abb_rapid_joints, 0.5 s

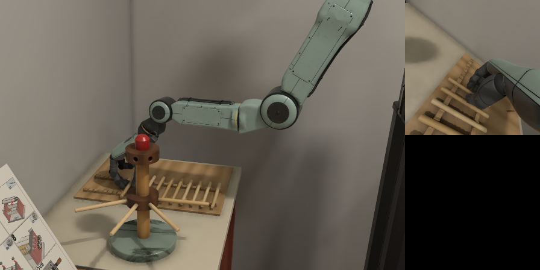R joints 9 18 70 6 -55 -11, 678 -59 29, -7 0 -100, 100 0 -7, 15, tips 19 40 148, 30 74 149, 8 74 150, -13 48 80. Torso joints 783. Camera 246 1213 712, 15 -92 -36, -98 -17 3
MoveAbsJ [8.9,17.7,69.5,5.6,-54.9,-10.8], vmax, fine, tool0;
g_MoveTo 14.7;
Set_thumb [19.4,39.7,148.2];
Set_index [30.3,73.6,149.4];
Set_middle [8.1,73.5,149.8];
Set_ring [-13.5,48.3,79.9];
Set_torso [782.7];

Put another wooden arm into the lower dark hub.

g_MoveTo 1.4;
Set_thumb [19.4,46.2,148.8];
Set_index [30.3,65.8,150.3];
Set_middle [8.1,66.8,149.9];
Set_ring [-13.5,48.4,80.2];
